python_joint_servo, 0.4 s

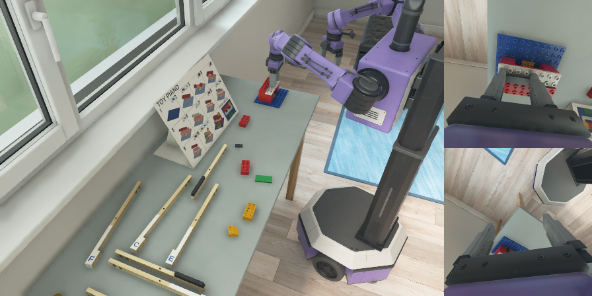R joints 111 65 76 134 -47 -105 40, 366 -197 901, 0 0 -100, -88 48 0, 94. L joints 104 -7 53 57 -32 -80 90, 561 -49 807, 0 0 -100, -25 97 0, 47. Torso joints 660. Base. Camera -211 1339 1763, 47 -59 -66, -79 -61 -1
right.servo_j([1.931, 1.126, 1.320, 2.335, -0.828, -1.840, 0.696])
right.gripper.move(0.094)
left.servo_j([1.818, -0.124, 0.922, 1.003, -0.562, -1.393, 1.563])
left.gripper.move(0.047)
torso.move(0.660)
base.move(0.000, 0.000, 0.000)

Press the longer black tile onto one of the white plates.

right.servo_j([1.928, 1.122, 1.319, 2.325, -0.828, -1.839, 0.688])
left.servo_j([1.787, -0.139, 0.910, 0.972, -0.569, -1.380, 1.548])
left.gripper.move(0.037)
